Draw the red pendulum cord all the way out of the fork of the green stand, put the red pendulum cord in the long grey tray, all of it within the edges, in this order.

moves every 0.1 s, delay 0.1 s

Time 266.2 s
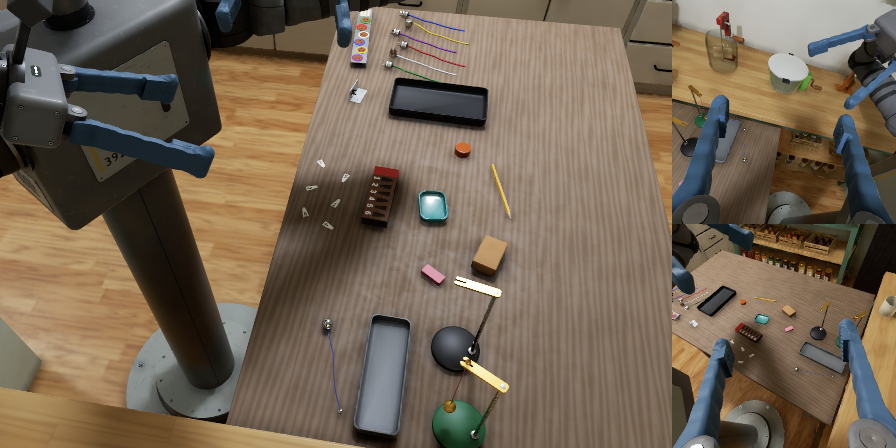C552 R461603363579552532543491410124e392631287 L483597394488543411401492509124e539627489

hold
L501503498500499500500
L503507496501498500497
L507516490502495500500
L511526484503493501489
L516538477505489501500
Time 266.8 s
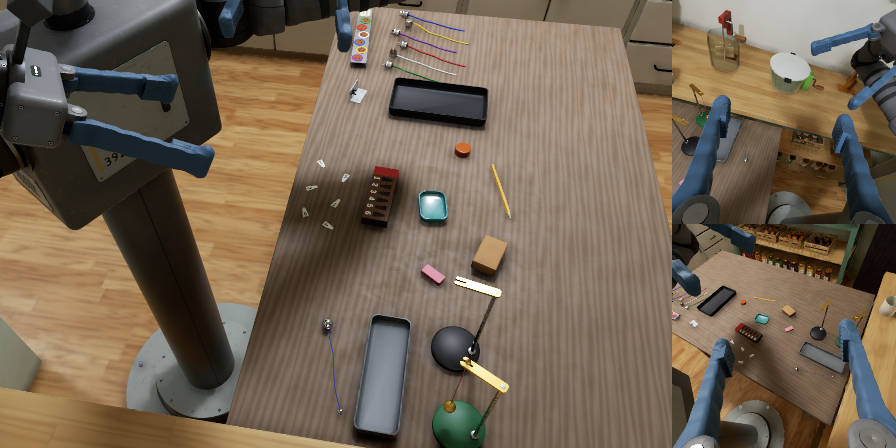C552 R461603363579552532543491410124e392631287 L484600392491544411401491506116e539627489

L520548471506486501486
L523554467507484501500
L524556464507484501483
L526557463508483501500
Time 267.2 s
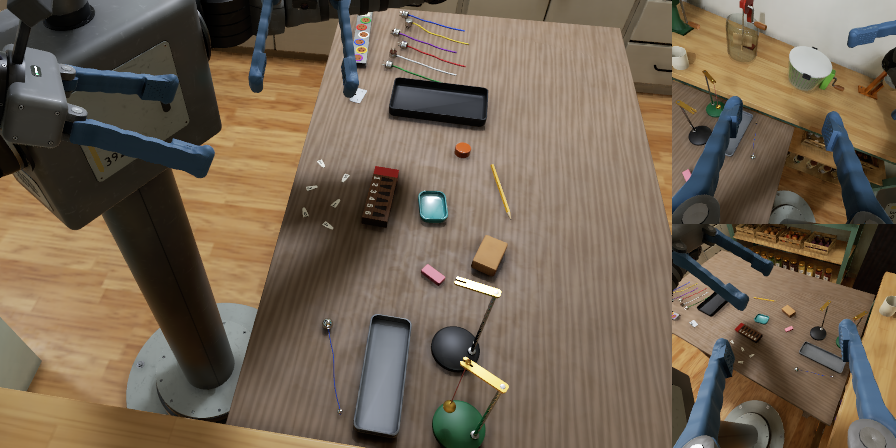C552 R461603363579552532543491410124e392631287 L491615383503550413401490491091e540630485

L526558463508483501483
L526558464507482501500
L526558464507482501485
L527557464507482500500
